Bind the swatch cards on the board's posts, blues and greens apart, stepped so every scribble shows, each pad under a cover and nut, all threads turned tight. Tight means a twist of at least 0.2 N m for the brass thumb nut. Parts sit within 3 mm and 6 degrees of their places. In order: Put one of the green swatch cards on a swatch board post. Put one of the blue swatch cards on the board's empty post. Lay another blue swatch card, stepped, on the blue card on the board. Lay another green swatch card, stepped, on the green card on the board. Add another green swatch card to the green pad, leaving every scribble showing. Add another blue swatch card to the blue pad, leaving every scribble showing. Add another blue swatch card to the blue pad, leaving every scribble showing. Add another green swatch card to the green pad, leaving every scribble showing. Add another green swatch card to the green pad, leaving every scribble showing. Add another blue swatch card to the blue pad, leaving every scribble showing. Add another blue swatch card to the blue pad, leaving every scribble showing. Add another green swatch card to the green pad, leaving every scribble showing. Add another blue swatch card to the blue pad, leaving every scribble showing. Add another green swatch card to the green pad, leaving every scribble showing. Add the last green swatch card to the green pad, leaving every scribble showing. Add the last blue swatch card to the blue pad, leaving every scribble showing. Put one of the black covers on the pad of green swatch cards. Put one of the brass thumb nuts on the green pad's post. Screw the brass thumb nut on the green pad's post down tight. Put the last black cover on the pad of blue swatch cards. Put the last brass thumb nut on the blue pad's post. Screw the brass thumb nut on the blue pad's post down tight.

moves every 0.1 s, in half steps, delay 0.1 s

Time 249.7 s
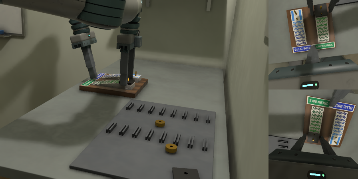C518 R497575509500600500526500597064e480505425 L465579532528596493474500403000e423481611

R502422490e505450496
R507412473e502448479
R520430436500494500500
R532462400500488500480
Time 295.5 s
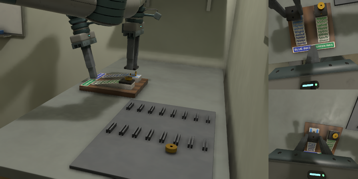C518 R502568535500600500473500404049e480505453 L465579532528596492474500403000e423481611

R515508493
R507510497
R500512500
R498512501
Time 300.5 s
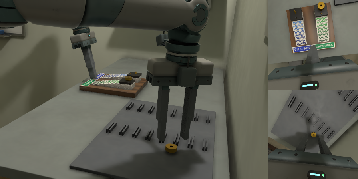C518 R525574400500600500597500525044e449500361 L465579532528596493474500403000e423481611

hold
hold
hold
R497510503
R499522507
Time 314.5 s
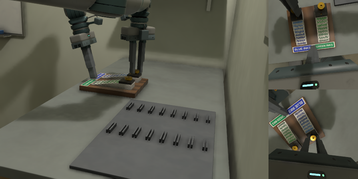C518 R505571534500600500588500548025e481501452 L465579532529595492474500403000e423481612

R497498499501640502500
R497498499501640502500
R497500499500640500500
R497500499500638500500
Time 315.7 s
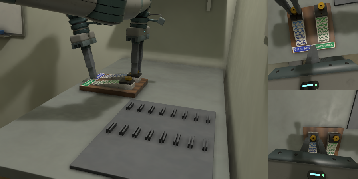C518 R505572533500600500452500412025e480505452 L465579532529595492474500403000e423482612

R496500500500638500500
R497500499500606500500
R497500499500560500500
hold
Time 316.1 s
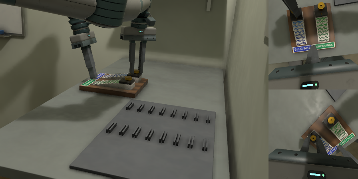C518 R505572533500600500404500473025e480507452 L465579532529595492474500403000e423481612

hold
hold
R498498501500452500513
R498498501500404500500
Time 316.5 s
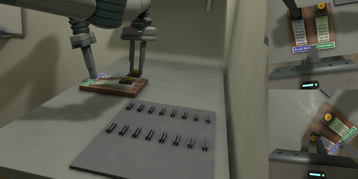C518 R505572533500600500402500483025e480507452 L465579532529595492474500403000e423482612

R498498501500372500500
R497498499500364500500
R497498499500362500500
R497498499500360500500
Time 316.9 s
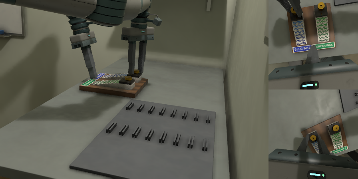C518 R505572534500600500433500426038e480505452 L465579532529595492474500403000e423482612

R498498501500360500500
R500496500503360501500
R499496498503360501500
R499498498500360500500
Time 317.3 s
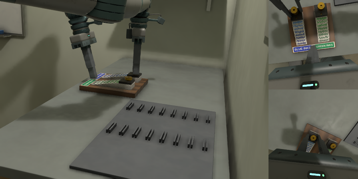C518 R505572534500600500512500401038e480504452 L465579532529595492474500403000e423482612

R497498499500360500500
R498498501500360500500
R497498499500362500500
R497498499502362499500
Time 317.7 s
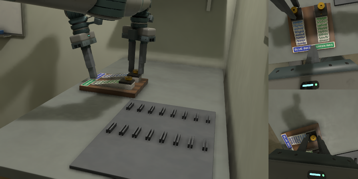C518 R505572534500600500583500444038e481502452 L465579532529595492474500403000e423482612

R497498499502360499500
R500498500500360500500
R498498501500360500500
R498498501500362500500
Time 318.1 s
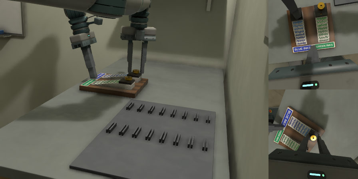C518 R505572533500600500596500526038e481501452 L465579532529595492474500403000e423482612

R497498499500362500500
R497498499500360500500
R497498499500360500500
R497498499500360500500
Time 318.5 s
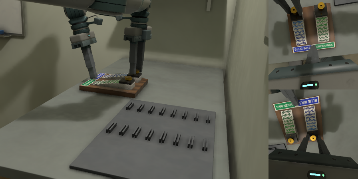C518 R505572534500600500544500590038e481500452 L465579532529595492474500403000e423482612

R499498498500360500500
R499498498500360500500
R499498498500368500500
R497498499500438500500
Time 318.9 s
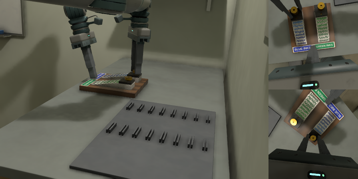C518 R505571534500600500460500592038e481499452 L465579532529595492474500403000e423482612

R498498501500530500475
R498498501500600500500
R498498501500630500500
R497498499500638500500
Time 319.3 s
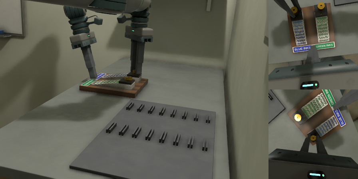C518 R505571534500600500457500590025e481499452 L465579532529595492474500403000e423482612

R497498499500638500500
R497498499500638500500
R497498499500638500500
R497498499500640500500
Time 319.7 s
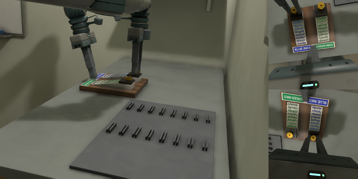C518 R505571534500600500539500592025e481500452 L465579532529595492474500403000e423481612

R497498499498640501500
R497498499498640501500
R497498499500638500500
R497498499500638500500
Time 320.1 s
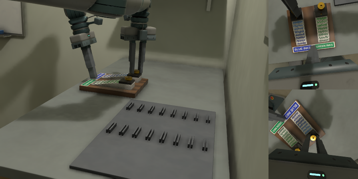C518 R505572534500600500595500531025e481501452 L465579532529595492474500403000e423481612

R497498499500638500500
R497498499500640500500
R497498499500640500500
R497498499500640500500
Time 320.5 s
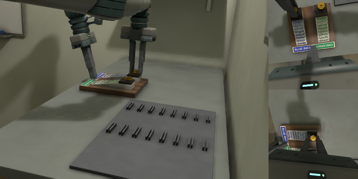C518 R505572534500600500586500450025e481502452 L465579532529595492474500403000e423481612

R497498499500638500500
R497498499500638500500
R497498499500638500500
R497498499500640500500
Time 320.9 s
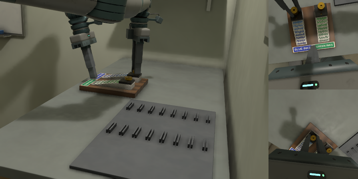C518 R505572534500600500519500402025e480504452 L465579532529595492474500403000e423481612

R497498499500640500500
R497498499500640500500e498506505
R497498499500638500500
R497498499500638500500
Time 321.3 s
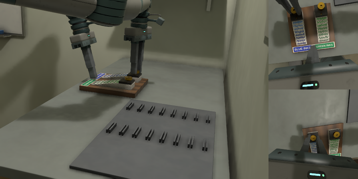C518 R505572533500600500438500421025e480506452 L465579532529595492474500403000e423481612

R497498499500610500500
R497498499500564500500
hold
hold
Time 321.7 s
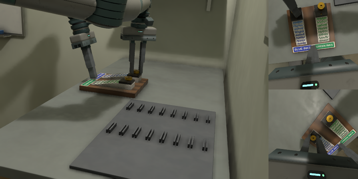C518 R505572533500600500403500478025e480507452 L465579532529595492474500403000e423481612

hold
R498498501500492500513
R498498501500454500500
R497498499500408500500
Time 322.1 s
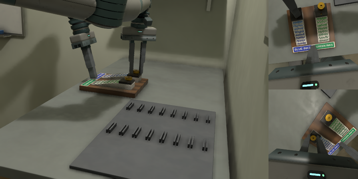C518 R505572533500600500402500479038e480507452 L465579532529595492474500403000e423481612

R497498499500376500500
R497498499500366500500
R498498501502362499500
R497498499500362500500
